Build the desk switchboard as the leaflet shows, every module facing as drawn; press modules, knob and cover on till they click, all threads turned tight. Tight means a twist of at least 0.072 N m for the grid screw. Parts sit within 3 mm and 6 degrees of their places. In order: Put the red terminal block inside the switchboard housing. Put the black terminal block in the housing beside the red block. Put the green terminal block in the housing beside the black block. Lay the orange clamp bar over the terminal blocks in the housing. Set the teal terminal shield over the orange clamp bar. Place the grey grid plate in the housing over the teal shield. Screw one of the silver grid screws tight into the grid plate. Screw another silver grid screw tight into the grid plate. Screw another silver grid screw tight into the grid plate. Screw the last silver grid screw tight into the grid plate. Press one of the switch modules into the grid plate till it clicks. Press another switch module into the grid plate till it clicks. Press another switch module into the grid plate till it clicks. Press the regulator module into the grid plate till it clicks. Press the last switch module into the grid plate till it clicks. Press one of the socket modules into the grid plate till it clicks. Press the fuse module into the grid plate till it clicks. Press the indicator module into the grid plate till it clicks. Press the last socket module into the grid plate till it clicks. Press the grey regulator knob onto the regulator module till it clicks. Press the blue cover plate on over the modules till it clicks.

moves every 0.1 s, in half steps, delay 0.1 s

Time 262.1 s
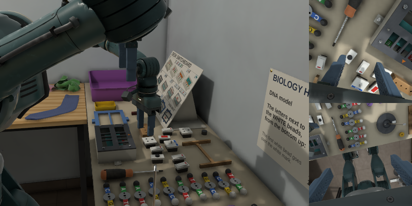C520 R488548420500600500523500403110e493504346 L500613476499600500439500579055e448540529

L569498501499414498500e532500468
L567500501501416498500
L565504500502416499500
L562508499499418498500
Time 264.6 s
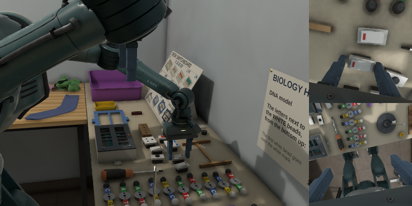C520 R488548420500600500523500403110e493504346 L527638477500600500404500472050e464555507

hold
L500496500
L498476501
L495450504
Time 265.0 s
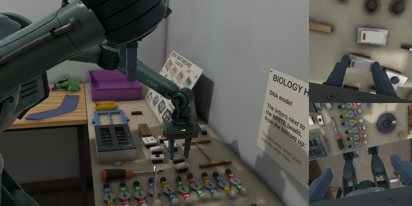C520 R488548420500600500523500403110e493504346 L527637477500600500404500472045e464555507

L482424509
L467410516
L446416530
L426432540501502502500e446452572
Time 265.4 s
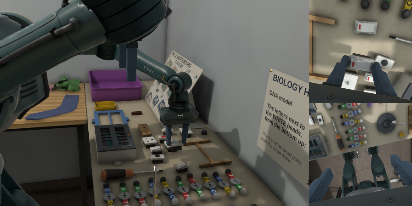C520 R488548420500600500523500403110e493504346 L524622479500600500404500472045e461546515

L411456546e433462571
L404476551
L399490554501502502500
L399498554
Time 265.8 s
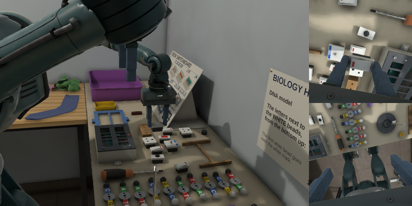C520 R488548420500600500523500403110e493504346 L505611488501600500404501473045e446539531

L399502552
L402506551
L419520544
L439538532501502502500
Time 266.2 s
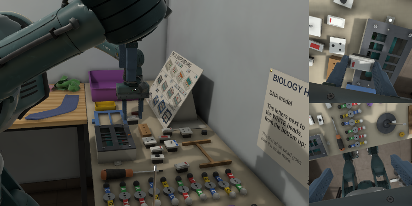C520 R488548420500600500523500403110e493504346 L483611500501600500403501474045e424539542

L464546519
L484544509
L495528504
hold
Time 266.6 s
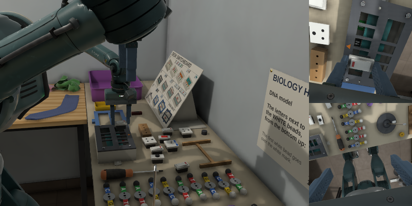C520 R488548420500600500523500403110e493504346 L474620504500600501403500475045e416542545

hold
hold
L502504499
L504508501
L504512501
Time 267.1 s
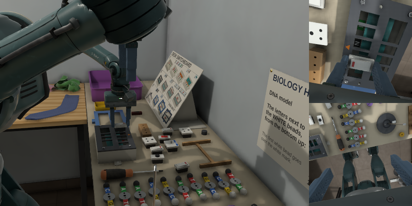C520 R488548420500600500523500403110e493504346 L474621504500600501403500475045e416542545

L502512499
L499512498
L498512501
L500514500e506500498
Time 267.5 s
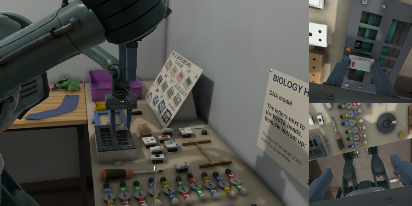C520 R488548420500600500523500403110e493504346 L475624504500600501403500475045e417543545

L500516500e508498498
hold
L500506500
hold
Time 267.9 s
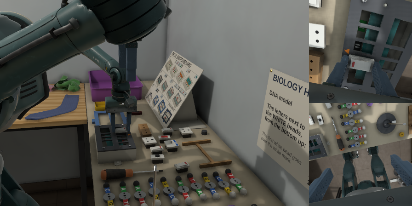C520 R488548420500600500523500403110e493504346 L475627504500600501403500475045e418543544

hold
L500508500
L500514500
L500516500
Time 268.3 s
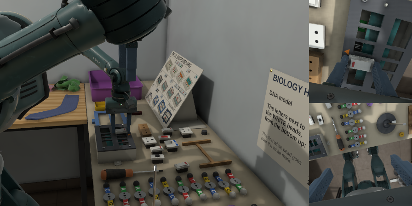C520 R488548420500600500523500403110e493504346 L475628505500600501403500475045e418543544

L500520500
L500524500
L500524500
hold
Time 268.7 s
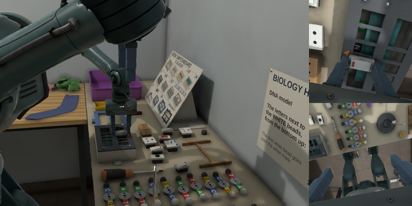C520 R488548420500600500523500403110e493504346 L475629505500600501403500475045e419544544

hold
hold
L500514500
L500508500
L500502500
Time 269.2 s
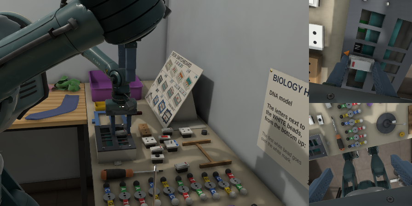C520 R488548420500600500523500403110e493504346 L475629505500600501403500475045e419544544

L500496500
hold
hold
hold
L500496500500500500510
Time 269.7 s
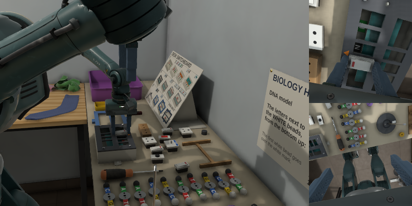C520 R488548420500600500523500403110e493504346 L475629505500600501403500475045e419544544

hold
hold
hold
L500486500
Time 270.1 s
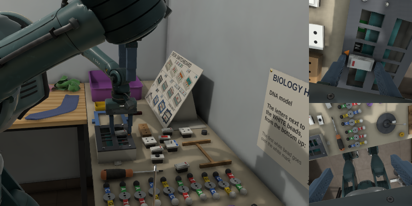C520 R488548420500600500523500403110e493504346 L475628505500600501403500475055e418544544

L501462498
L514442490500498500500
L534430474500496500500
L558440456500496500500
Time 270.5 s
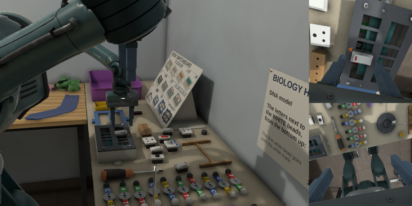C520 R488548420500600500523500403110e493504346 L477619503500600501403500474055e418542544

L577470442500494500500e593482461
L587492433500492500500
L591498432500490500500
L591500432500492500500
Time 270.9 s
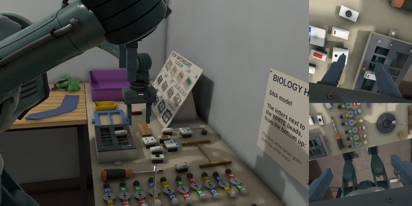C520 R488548420500600500523500403110e493504346 L494612490500600500405500469055e436538537

L590500430499492498500
L592500430499492498500
L593502432499492498500
L585512436499492498500
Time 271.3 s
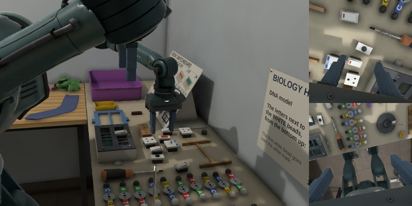C520 R488548420500600500523500403110e493504346 L515612475499600500407500463055e455540522

L574532445499494498500
L553548462499496498500
L528552481
L510542497
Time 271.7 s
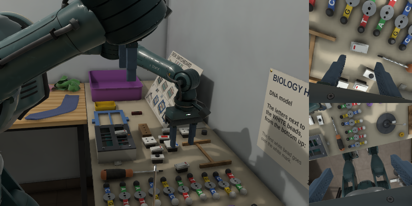C520 R488548420500600500523500403110e493504346 L529620464499600500409499459055e467545504

L502522501
hold
hold
hold
L501518502500498500500
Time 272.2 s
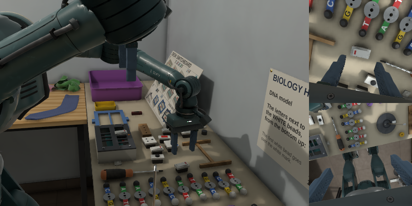C520 R488548420500600500523500403110e493504346 L529624464500600500409500459055e468549502

L500536500
L500548500
L502548499
L502542499
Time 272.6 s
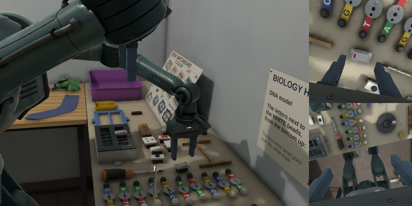C520 R488548420500600500523500403110e493504346 L529630464500600500409500458055e468552501

L500532500
L500518500
hold
hold
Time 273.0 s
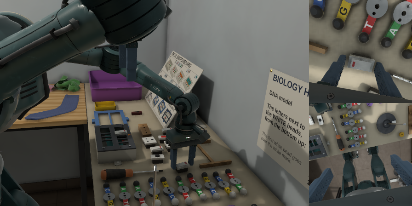C520 R488548420500600500523500403110e493504346 L530638464500600500409500458055e468556499

hold
L500500500500500500478
hold
hold
hold
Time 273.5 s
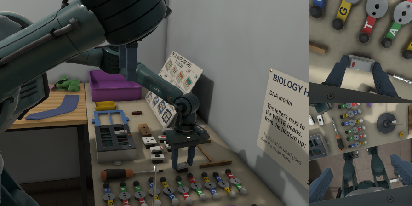C520 R488548420500600500523500403110e493504346 L530638464500600500409500458046e468556499

L499486502
L497462503
L490434507
L475412515
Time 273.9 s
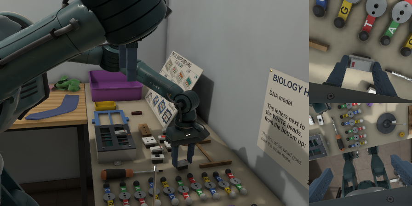C520 R488548420500600500523500403110e493504346 L529634464500600500409500458045e468554500

L455408530500502500500e475440564
L434422544501506502500e458442577
L418446555501510502500
L409470560501510502500
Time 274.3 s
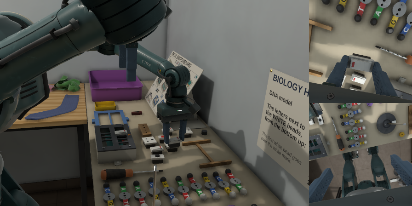C520 R488548420500600500523500403110e493504346 L520615470501600500408501460045e461542514

L404488563499510502500
L400498564499510502500
L400502564501510502500
L402502566501510502500
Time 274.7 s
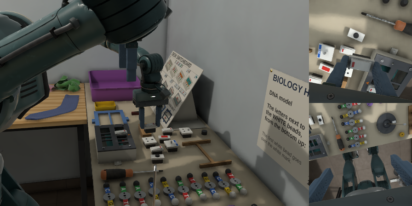C520 R488548420500600500523500403110e493504346 L499611483501600500405501468045e444538532

L411512559501508502500
L425528549501506502500
L447542534501506502500
L473548516
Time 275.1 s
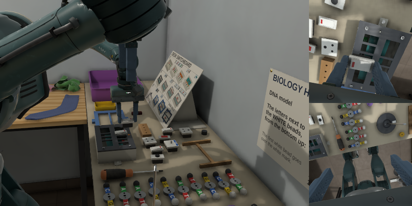C520 R488548420500600500523500403110e493504346 L480614496501600500404501473045e424540543

L489538505
L499518502
hold
hold
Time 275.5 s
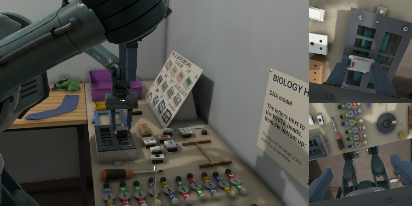C520 R488548420500600500523500403110e493504346 L476621498500600500403500475045e421542543

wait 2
L499504498
L501508498498500501500
L501512498
L500514500e506498498
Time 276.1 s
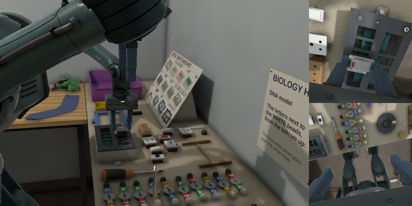C520 R488548420500600500523500403110e493504346 L476622498500600500403500475045e422543543

L498514501
L500512500
L500514500
L500514500
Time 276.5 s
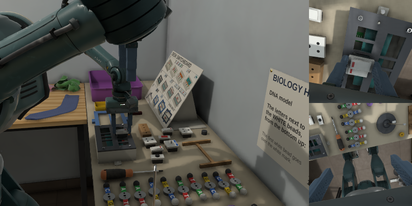C520 R488548420500600500523500403110e493504346 L476625498500600500403500475045e422543543

L500510500
hold
hold
hold
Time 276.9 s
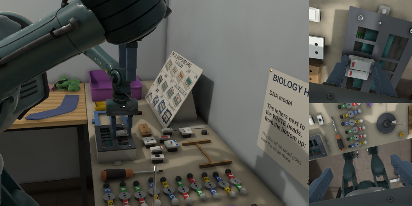C520 R488548420500600500523500403110e493504346 L476627498500600500403500475045e423544543

L500508500
L500514500
L500516500
L499520498
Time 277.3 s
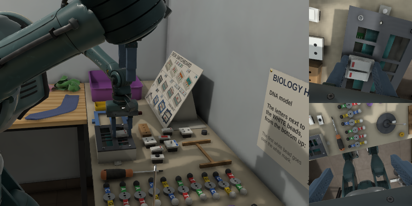C520 R488548420500600500523500403110e493504346 L476628498500600500403500475045e423544543

L499524498
L499522498
hold
hold
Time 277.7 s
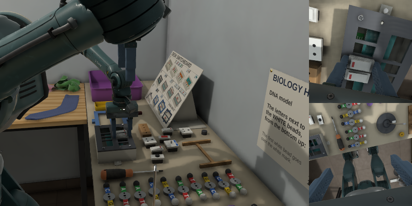C520 R487548419500600500523500403110e493504346 L476629498500600500403500475045e424545543

hold
L500514500
L500508500
L499502498
L499496498
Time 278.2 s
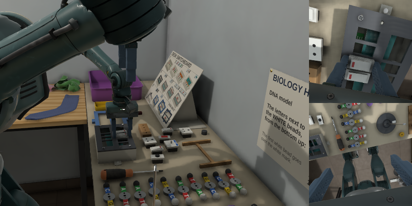C520 R488548420500600500523500403110e493505346 L476629498500600500403500475045e424545543

hold
hold
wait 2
L499496498500500500510
hold
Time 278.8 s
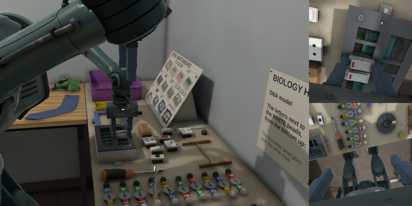C520 R488548420500600500523500403110e493504346 L476629498500600500403500475045e423545543

hold
L501500502
L501486502
L501460502
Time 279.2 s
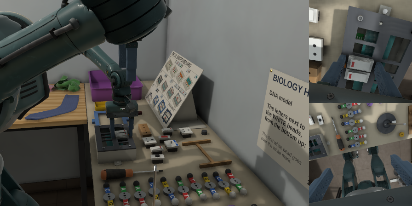C520 R488548420500600500523500403110e493504346 L476628498500600500403500475055e423545543

L519438494
L549428488
L580440481e561472474
L603470474
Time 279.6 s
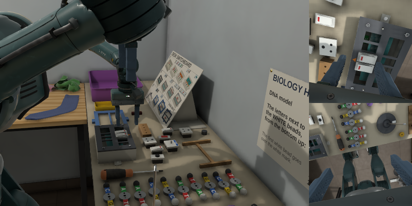C520 R488548420500600500523500403110e493504346 L484614496500600500403500475055e425541542

L607502473
L597528476
L572546481
L538554489
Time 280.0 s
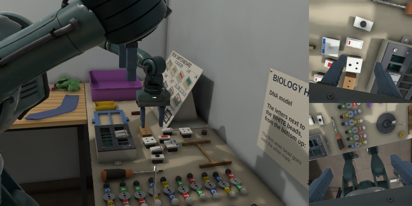C520 R488548420500600500523500403110e493504346 L506616491499600500403499475055e444540532

L514544498
L502522501
hold
hold
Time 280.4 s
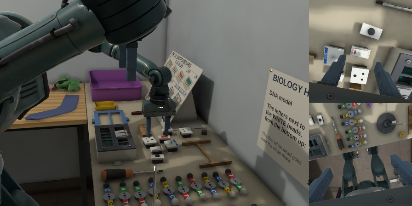C520 R488548420500600500523500403110e493504346 L509623490500600500403500475055e448545528

hold
L500520500
L500538500500498500500
L500548500
L502548499500498500500
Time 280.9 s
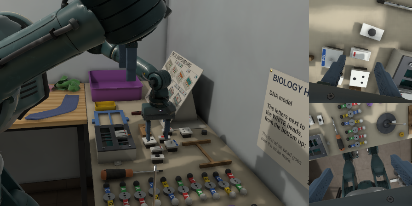C520 R488548420500600500523500403110e493504346 L509628490500600500403500474055e449547528

L502542499
L500532500
L498518501
L500506500
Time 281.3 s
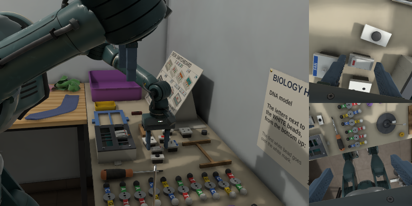C520 R488548420500600500523500403110e493504346 L509637491499600500404499473055e450551526

hold
hold
L500500500500500500478
hold
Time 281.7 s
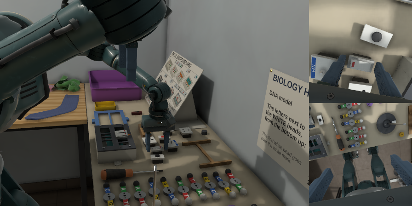C520 R488548420500600500523500403110e493504346 L509638491500600500404500474054e450552526

hold
hold
L500496500
L500476500e497480505
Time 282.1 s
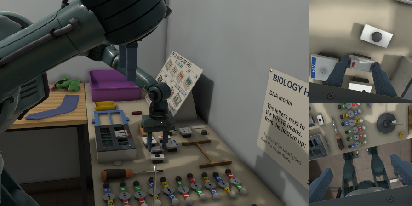C520 R488548420500600500523500403110e493504346 L509638491500600500404500474045e450552526

L496452501
L488424501
L476408503
L455410503
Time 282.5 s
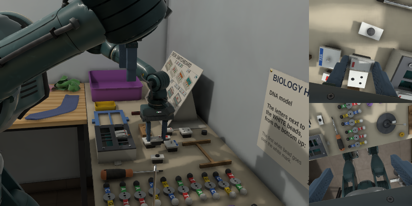C520 R488548420500600500523500403110e493504346 L507625491500600500404500474045e448546528

L430426504501502502500
L408456506
L398486507
L410516505e444500529
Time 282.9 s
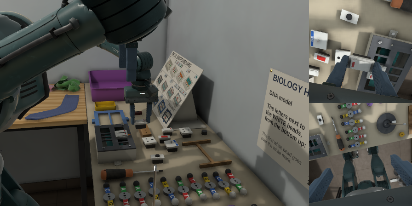C520 R488548420500600500523500403110e493504346 L491611491500600500403500474045e437539537

L433536505501502502500
L461546503
L482544501
L494526500
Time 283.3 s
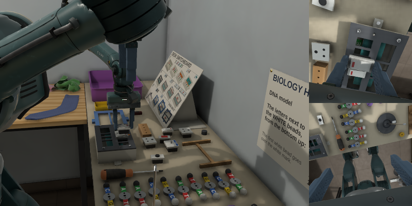C520 R488548420500600500523500403110e493504346 L478619492500600500403500475045e427540541

hold
hold
L501506498500498500500
L501512498
L501514498500498500500
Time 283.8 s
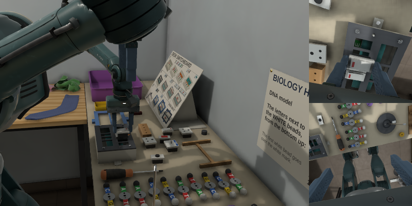C520 R488548420500600500523500403110e493504346 L478621492499600500403500475045e428542541

L500512500
L500512500
L500512500
L500514500
